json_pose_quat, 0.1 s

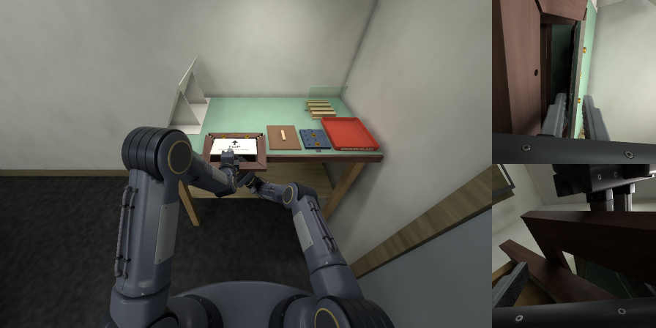R 637 82 845, 21 76 62, 25 -65 72, 109. L 646 70 906, 97 -1 -23, 23 -1 97, 20. Base. Head 0 46. Camera 55 0 1452, 69 0 -72, 0 -100 0
{"right": {"position": [0.637, 0.082, 0.845], "rotation": [0.072, -0.151, -0.411, -0.896], "gripper": 0.109}, "left": {"position": [0.646, 0.070, 0.906], "rotation": [0.440, 0.559, 0.550, 0.438], "gripper": 0.020}, "base": [0.000, 0.000, 0.000], "head": [-0.001, 0.801]}

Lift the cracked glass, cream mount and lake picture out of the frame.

{"right": {"position": [0.637, 0.082, 0.846], "gripper": 0.110}, "left": {"position": [0.645, 0.070, 0.906], "gripper": 0.000}, "head": [0.002, 0.800]}
